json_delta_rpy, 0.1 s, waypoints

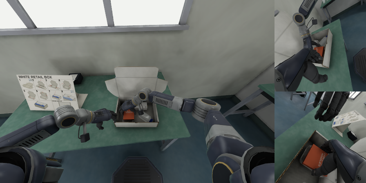R 445 68 833, 0 0 -100, -1 100 0, 74, tips 15 -2 124, 21 86 125, 4 87 125, -12 87 122, -28 90 109. L 328 171 923, 0 0 -100, -58 82 0, 62, tips 15 -8 124, 21 -85 126, 4 -85 125, -12 -85 122, -28 -87 110. Base. Head 0 48. Camera 112 1 1453, 67 0 -75, 0 -100 0

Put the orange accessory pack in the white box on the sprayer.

{"right": {"position": {"x": -0.2, "y": -0.5, "z": -3.6}, "grip": 0.63, "thumb": {"thumb_x": 0.0, "thumb_y": 1.5, "thumb_z": 0.0}, "index": {"index_x": 0.0, "index_y": -0.5, "index_z": 0.0}, "little": {"little_x": 0.1, "little_y": 0.1, "little_z": 0.1}}, "left": {"position": {"x": 0.0, "y": -0.5, "z": 0.3}, "thumb": {"thumb_x": 0.1, "thumb_y": 0.5, "thumb_z": 0.0}, "index": {"index_x": 0.0, "index_y": -0.2, "index_z": 0.0}, "middle": {"middle_x": -0.5, "middle_y": -0.6, "middle_z": 0.4}, "ring": {"ring_x": 0.0, "ring_y": -0.2, "ring_z": 0.0}, "little": {"little_x": 0.1, "little_y": 0.9, "little_z": -0.1}}, "base": {"forward": -0.4, "left": -0.6, "turn_left": 0.0}, "head": {"pan": 0.1, "tilt": -0.2}}
